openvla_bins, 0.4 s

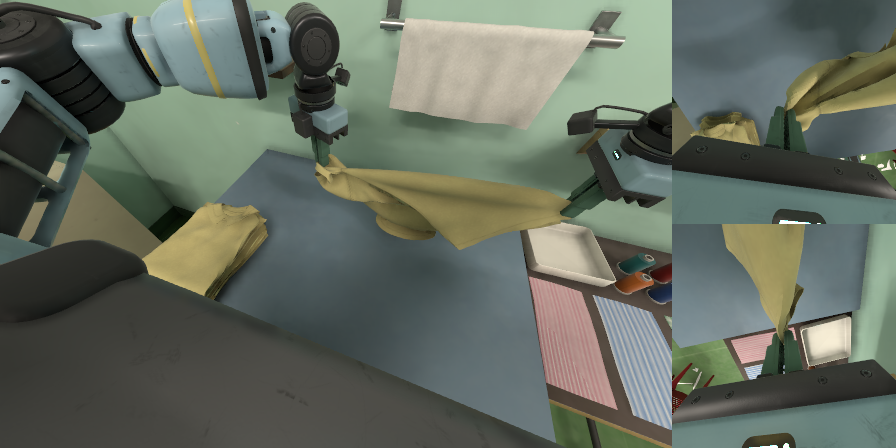R 409 -28 390, 1 57 82, 32 -78 53, 4. L -31 -141 488, 3 58 81, 69 58 -44, 3. Base. Head 20 52. Camera 518, 0 -62 -78

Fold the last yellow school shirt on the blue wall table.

130 112 90 140 132 125 0 115 103 92 143 150 154 11 128 128 128 128 128
